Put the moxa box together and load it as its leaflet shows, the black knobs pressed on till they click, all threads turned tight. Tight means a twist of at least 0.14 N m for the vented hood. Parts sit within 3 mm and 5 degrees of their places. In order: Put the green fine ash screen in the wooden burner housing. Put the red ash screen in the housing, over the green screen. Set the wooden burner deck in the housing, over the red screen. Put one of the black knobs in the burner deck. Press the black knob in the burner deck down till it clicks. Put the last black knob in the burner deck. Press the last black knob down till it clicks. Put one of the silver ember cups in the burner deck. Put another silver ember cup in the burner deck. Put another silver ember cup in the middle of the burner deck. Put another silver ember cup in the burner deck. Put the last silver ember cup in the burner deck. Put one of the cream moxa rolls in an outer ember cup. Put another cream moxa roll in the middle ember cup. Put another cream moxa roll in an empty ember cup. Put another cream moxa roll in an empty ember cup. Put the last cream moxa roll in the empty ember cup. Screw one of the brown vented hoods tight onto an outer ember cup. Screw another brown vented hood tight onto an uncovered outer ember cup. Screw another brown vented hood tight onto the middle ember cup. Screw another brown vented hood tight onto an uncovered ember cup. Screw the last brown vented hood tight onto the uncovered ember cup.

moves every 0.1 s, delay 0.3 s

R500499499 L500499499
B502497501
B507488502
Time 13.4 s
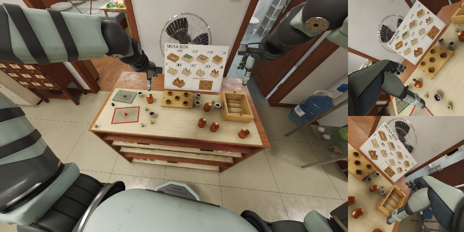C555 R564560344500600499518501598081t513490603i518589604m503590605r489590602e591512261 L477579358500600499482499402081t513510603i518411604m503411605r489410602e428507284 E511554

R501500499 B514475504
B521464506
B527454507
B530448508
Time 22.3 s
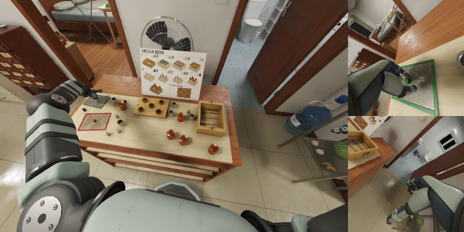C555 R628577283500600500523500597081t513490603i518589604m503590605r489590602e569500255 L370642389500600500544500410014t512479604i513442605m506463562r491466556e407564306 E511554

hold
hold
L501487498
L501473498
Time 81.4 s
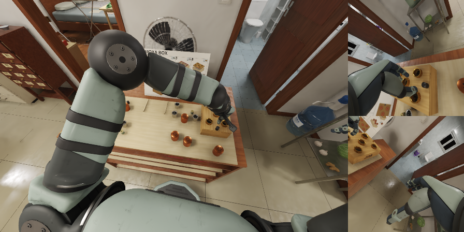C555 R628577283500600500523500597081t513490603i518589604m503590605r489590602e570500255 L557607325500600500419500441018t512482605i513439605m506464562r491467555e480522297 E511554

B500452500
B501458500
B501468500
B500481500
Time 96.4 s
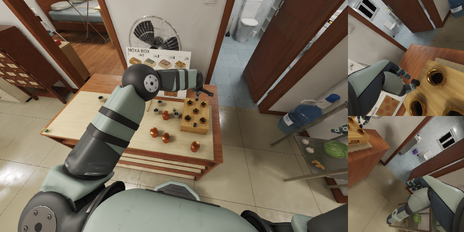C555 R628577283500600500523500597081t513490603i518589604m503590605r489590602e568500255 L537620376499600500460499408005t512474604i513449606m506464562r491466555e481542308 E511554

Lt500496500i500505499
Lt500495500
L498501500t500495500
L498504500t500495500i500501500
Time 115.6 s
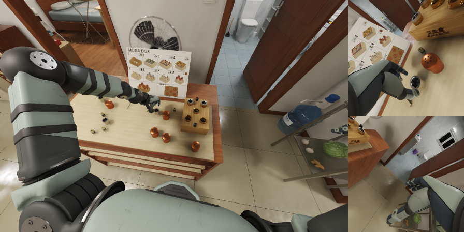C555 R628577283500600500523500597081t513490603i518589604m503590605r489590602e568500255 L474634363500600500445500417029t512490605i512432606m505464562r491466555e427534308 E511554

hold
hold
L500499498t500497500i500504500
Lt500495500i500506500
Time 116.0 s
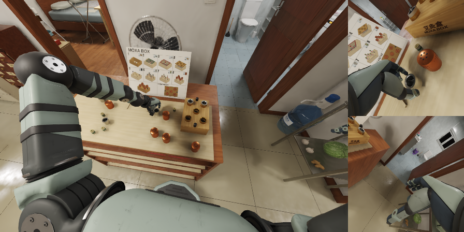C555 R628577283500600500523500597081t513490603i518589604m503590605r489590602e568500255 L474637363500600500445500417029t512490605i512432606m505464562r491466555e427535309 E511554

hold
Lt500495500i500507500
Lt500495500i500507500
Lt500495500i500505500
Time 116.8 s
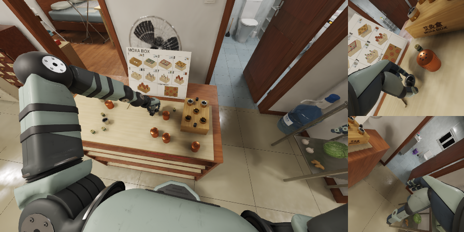C555 R628577283500600500523500597081t513490603i518589604m503590605r489590602e568500255 L474637363500600500445500417020t512484605i512440606m505464562r491466555e427535309 E511554

L504470498m500500498
L512460497
L524461495499500501500
L537470493m500500499r500499499
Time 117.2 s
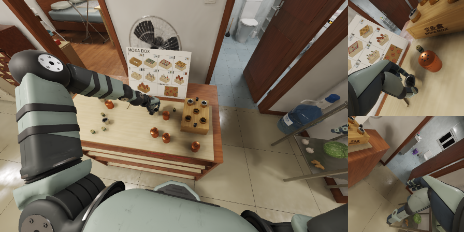C555 R628577283500600500523500597081t513490603i518589604m503590605r489590602e568500255 L474633362500600500445500417020t512485605i512441605m506464559r491466553e427531306 E511554

L546480491
L550484491e533493502
L549484491
L549484491
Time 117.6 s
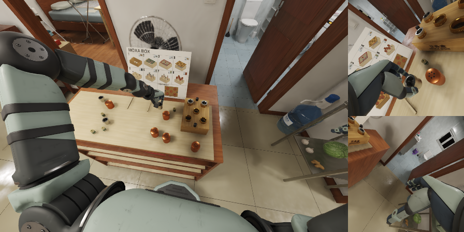C555 R628577283500600500523500597081t513490603i518589604m503590605r489590602e568500255 L486619361499600499445499417020t513485605i512441605m506463558r491466551e436522304 E511554

L549485491
L549486491501500499500
L549489491
L548494491
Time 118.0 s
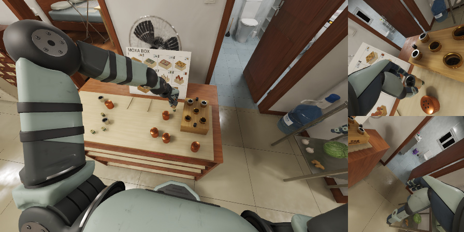C555 R628577283500600500523500597081t513490603i518589604m503590605r489590602e568500255 L506613357499600499445499417020t513485605i512441605m506464558r491465551e450520303 E511554

L541500492
L530504494
L517505496
hold
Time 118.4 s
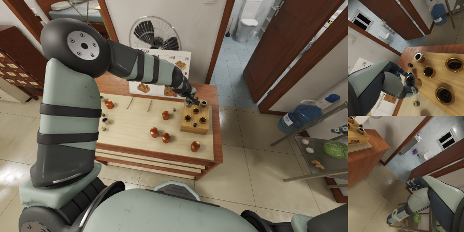C555 R628577283500600500523500597081t513490603i518589604m503590605r489590602e568500255 L527609354500600500445500417020t513485605i512441605m506464558r491465551e465521302 E511554

L500500499
hold
hold
L499505500
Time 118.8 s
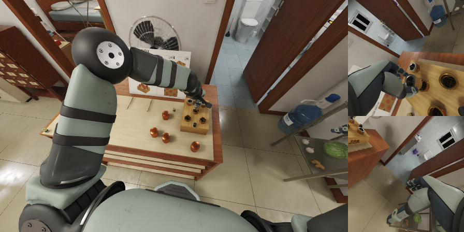C555 R628577283500600500523500597081t513490603i518589604m503590605r489590602e568500255 L533611353500600500445500417020t513485605i512441605m506464558r491465551e469522302 E511554

L499512501499500501500
L499516501
L499516501
L498515500
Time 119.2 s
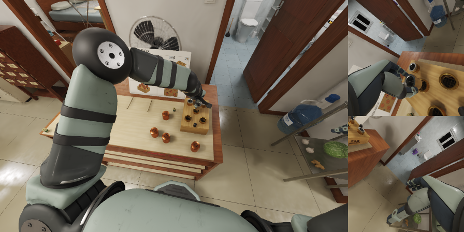C555 R628577283500600500523500597081t513490603i518589604m503590605r489590602e568500255 L533613353500600500445500417020t513485605i512441605m506464558r491465551e470524303 E511554

L498514499
L499513498
L499512499
L499507500
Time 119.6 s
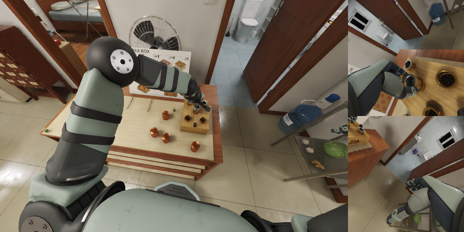C555 R628577283500600500523500597081t513490603i518589604m503590605r489590602e568500255 L533619354499600499445498417020t513485605i512441605m506464558r491465551e472528305 E511554

hold
hold
hold
hold
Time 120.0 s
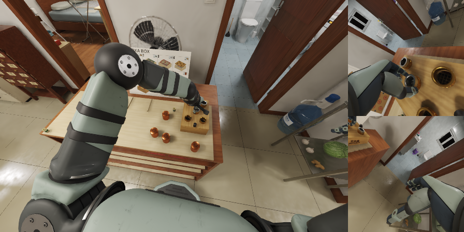C555 R628577283500600500523500597081t513490603i518589604m503590605r489590602e568500255 L533624354499600499445498417020t513485605i512441605m506464558r491465551e473530306 E511554

L499499499500500501500t500496500i500503500
Lt500499500i500501500
L499498499500500500500t500501500i500500499
Li500499500
Lt500501500
L498497499t500501500i500499500
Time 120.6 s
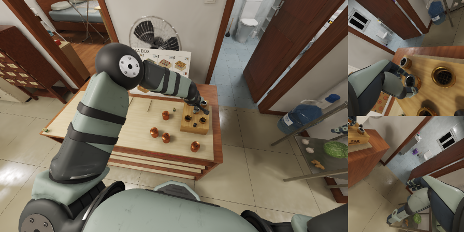C555 R628577283500600500523500597081t513490603i518589604m503590605r489590602e568500255 L533623354498600499445498417021t512485605i512440605m506464558r491465551e473529305 E511554

L498487499t500503500i500497500
L494478499t500505500i500494500m500500501r500500501
L476480497t500503500i500494500m500500503r500501503
L456488496500500499500t500501500m500500504r500501503
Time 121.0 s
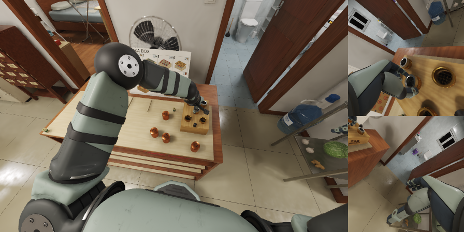C555 R628577283500600500523500597081t513490603i518589604m503590605r489590602e568500255 L533623354498600499445498417023t512487605i512439605m506464558r491465551e472528305 E511554

L444495496r500501503e453488501
L442500496501500499500e452492501
L442504496r500500501
L444506495
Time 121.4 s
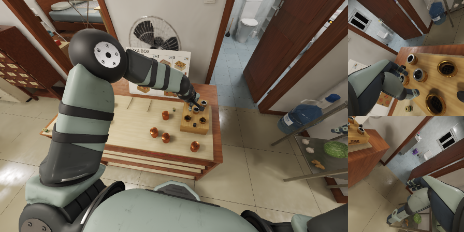C555 R628577283500600500523500597081t513490603i518589604m503590605r489590602e567500255 L521616353499600499445499417029t512490605i512432605m506464561r491466554e458521304 E511554

L444507495
L443506495
L443506496
L443507496
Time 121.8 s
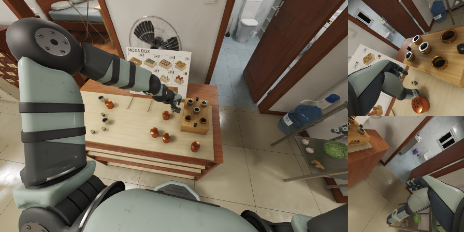C555 R628577283500600500523500597081t513490603i518589604m503590605r489590602e568500255 L498618351500600500445500417029t512490605i512432605m506464562r491467555e439520302 E511554

L443507496
L443507495e453512482
L443506495e456513479
L444506495e461513477
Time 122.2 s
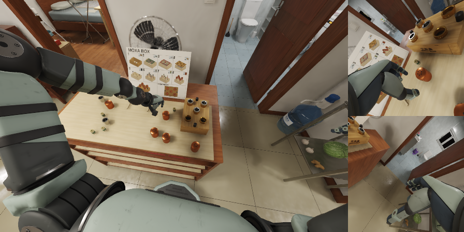C555 R628577283500600500523500597081t513490603i518589604m503590605r489590602e568500255 L475621350500600500445500417029t512490605i512432605m506464562r491466555e420522296 E511554

L444506496e465513476
L444507495e469513476
L444507495499500501500e473512476
L444506495
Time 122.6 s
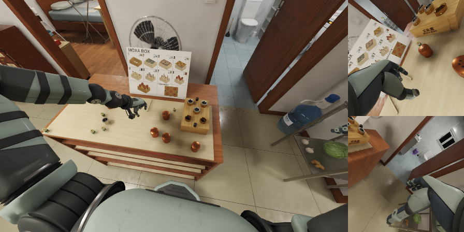C555 R628577283500600500523500597081t513490603i518589604m503590605r489590602e569500255 L451623348500600500445500417029t512490605i512432605m506464562r491466555e403527286 E511554

L444506496e486506483
L445506496e497498492
L445506496e505494501
L447506495e507496507
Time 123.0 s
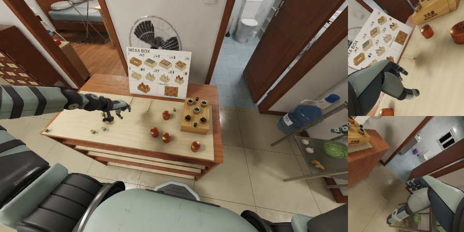C555 R628577283500600500523500597081t513490603i518589604m503590605r489590602e569500255 L428626347500600500445500417029t512490605i512432605m506464562r491466555e393531277 E511554

L458504496e505499508
L470502497e502502507
L484501498e501502505
hold
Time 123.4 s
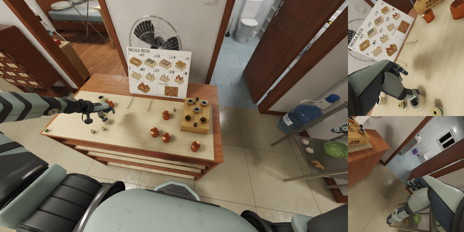C555 R628577283500600500523500597081t513490603i518589604m503590605r489590602e569500255 L404629345500600499445499417029t512490605i512432605m506464562r491466555e395530278 E511554

hold
hold
hold
hold
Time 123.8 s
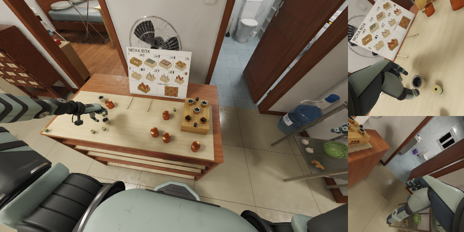C555 R628577283500600500523500597081t513490603i518589604m503590605r489590602e569500255 L400630345500600499445499417029t512490605i512432605m506464562r491466555e395530279 E511554

L501499499
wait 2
L501499499
hold
L501500499
L501507499
L502514499
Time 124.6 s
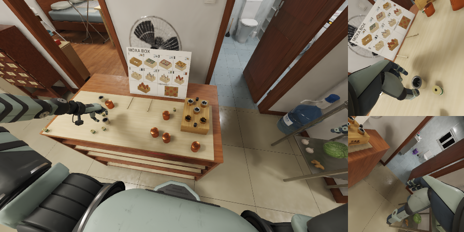C555 R628577283500600500523500597081t513490603i518589604m503590605r489590602e569500255 L400629345500600499445499417029t512490605i512432605m506464562r491466555e395530279 E511554

L501517499
L501515500
L501509499
hold
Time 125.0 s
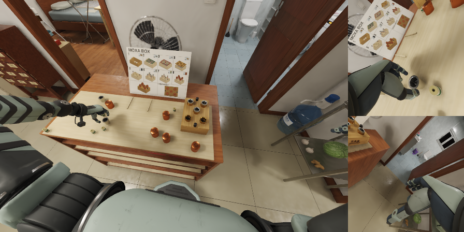C555 R628577283500600500523500597081t513490603i518589604m503590605r489590602e569500255 L400634345500600499445499417029t512490605i512432605m506464562r491466555e394533281 E511554

hold
hold
hold
L500499500t500497500i500504500
Lt500495500i500505500
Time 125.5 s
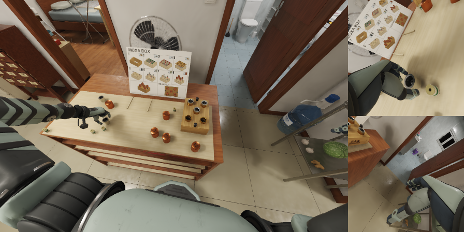C555 R628577283500600500523500597081t513490603i518589604m503590605r489590602e569500255 L400637345500600499445499417029t512490605i512432605m506464562r491466555e394535282 E511554

Li500505500
L500499499t500495500i500505500
Lt500495500i500505500
Li500505500
Lt501498500i501502500
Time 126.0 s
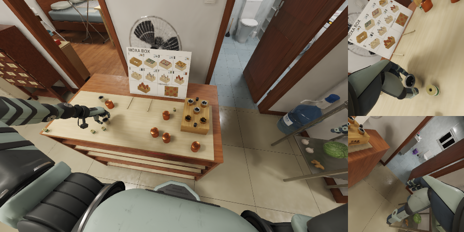C555 R628577283500600500523500597081t513490603i518589604m503590605r489590602e569500255 L400637345500600499445499417022t512485605i512437605m506464562r491466555e394535282 E511554

Lt500496499i501504499m500500499r500500498
L500493499m500500498
L500481499t500494499i500506499m500500497r500500498
L509470498r500499498e513477496
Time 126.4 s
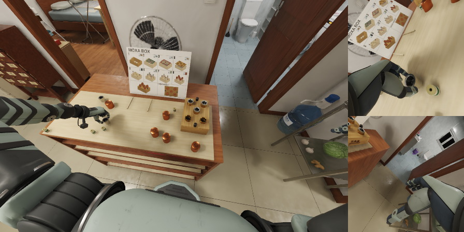C555 R628577283500600500523500597081t513490603i518589604m503590605r489590602e569500255 L400637345500600499445499417020t513484605i512439606m506464562r491466555e394535282 E511554

L523466497e523469500
L538471497e531468507
L549480497501500500500m500500499r500500499e532472508
L555488496
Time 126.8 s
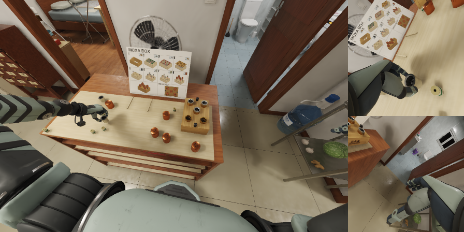C555 R628577283500600500523500597081t513490603i518589604m503590605r489590602e569500255 L403629345500600499445499417019t512483605i512440605m506464559r491466552e399526280 E511554

L556491495
L557492496
L556492496
L556492496
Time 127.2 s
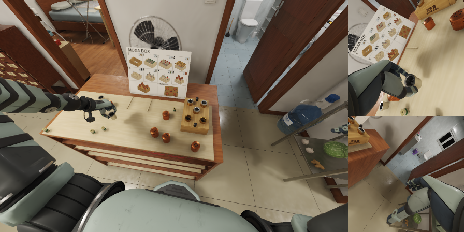C555 R628577283500600500523500597081t513490603i518589604m503590605r489590602e568500255 L422621344499600500445500416019t512483605i512440605m506464558r491466551e411516283 E511554

L557492496500501499500
L557493496
L557493496
L557492495
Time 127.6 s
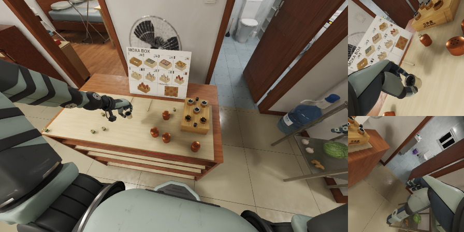C555 R628577283500600500523500597081t513490603i518589604m503590605r489590602e568500255 L449618343500600500445500417019t512483605i512440605m506464558r491466551e423511286 E511554

L556492495e538493504
L556492496e537495502
L556492496e541497500
L556493496e545498497
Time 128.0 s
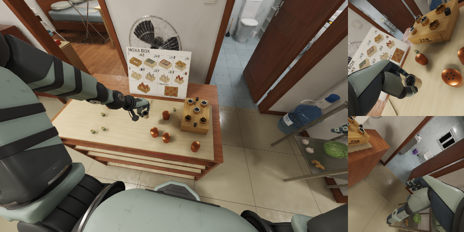C555 R628577283500600500523500597081t513490603i518589604m503590605r489590602e568500255 L470616341500600500444500417019t512483605i512440605m506464558r491466551e440507288 E511554

L556492496e544499495
L556492496
L556492495
L555493495
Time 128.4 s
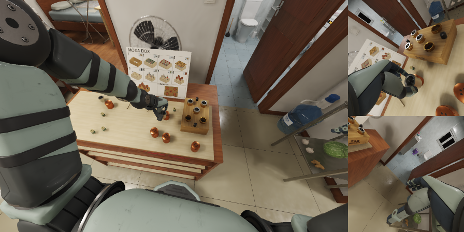C555 R628577283500600500523500597081t513490603i518589604m503590605r489590602e568500255 L493613340500600500444500417019t512483605i512440605m506464558r491466551e457506287 E511554

L555493496e527509499
L554494496e519512507
L554495496e517516512
L546499497e518517512
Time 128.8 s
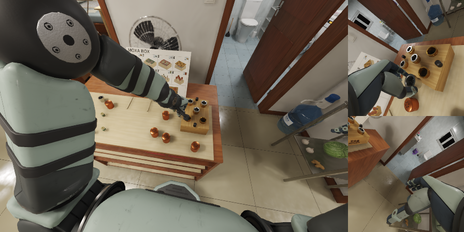C555 R628577283500600500523500597081t513490603i518589604m503590605r489590602e568500255 L516610339499600500444499417019t512483605i512440605m506464558r491466551e472508285 E511554

L533505497e515517512
L519506498e510513510
L508503498e504508506
Le501503502
